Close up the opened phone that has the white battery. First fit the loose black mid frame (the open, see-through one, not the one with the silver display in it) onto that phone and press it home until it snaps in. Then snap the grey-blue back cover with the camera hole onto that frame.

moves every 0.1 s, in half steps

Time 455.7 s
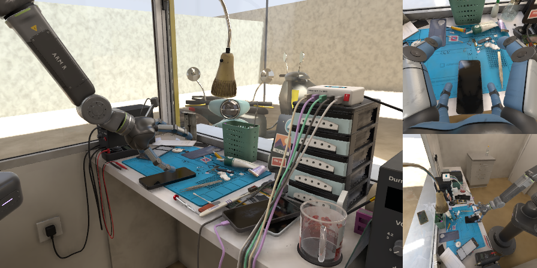C516 R475566450568558546506558419131t500426647i573500647m500573647r427500647e389454393

R511548508495500506500t500504501i495500501m500496501r505500501
R511556506495500506500t500502500i498500500m500499500r502500500
R507552504497500505500i498500500m500498500r502500500
R504540502t500503501i494500501m500494501r506500501
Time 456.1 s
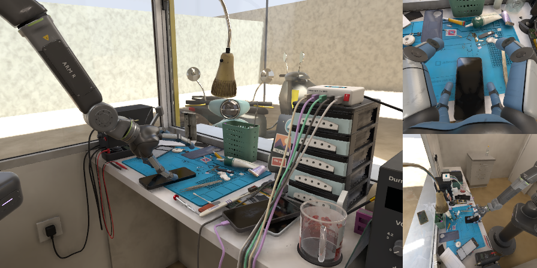C516 R477574451566561544504556417125t500430647i570500647m500571647r430500647e394459396

R500526500t500503500i497500500m500497500r503500500
R498516499t500502500i497500500m500498500r503500500
R498508499t500504500i493500500m500494500r507500500
R496506498t500502499i498500499m500498499r502500499
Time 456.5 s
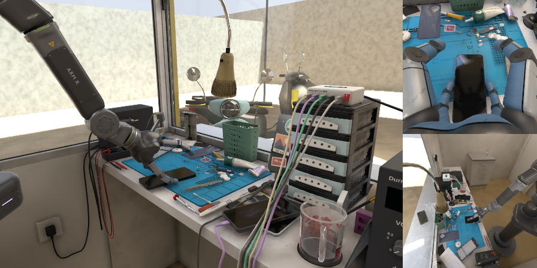C516 R476577451566561544503556417117t500433647i565500647m500566647r435500647e396460397

R496506498t500503499i498500499m500498499r503500499
R497506496t500503499i498500499m500497499r497500499
R497506496t500504500i498500500
Rt500501500i496500500m500497500r505501500
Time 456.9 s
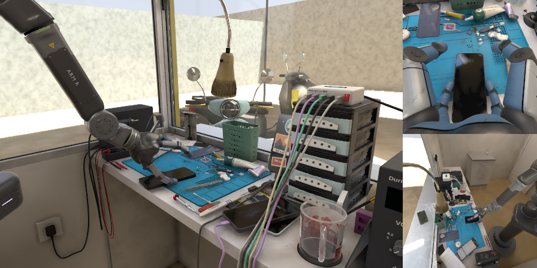C516 R476578451566561544503556417109t500437646i561500646m500562646r435499646e397461397

Rt500503501i492500501m500493501r511501501
R498502499
Rt500501500i503500500m499500500r501501500
Rm497501500r500502500
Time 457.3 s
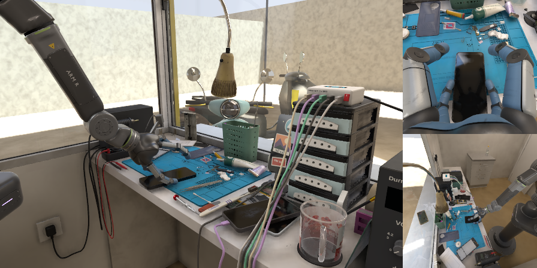C516 R476579451566561544503556417104t500440647i556500647m502561647r439498647e397461397

Rr500503500
Rm497500500r501503500
Rm497499500
hold
Rm496499499
R500496500r502503499
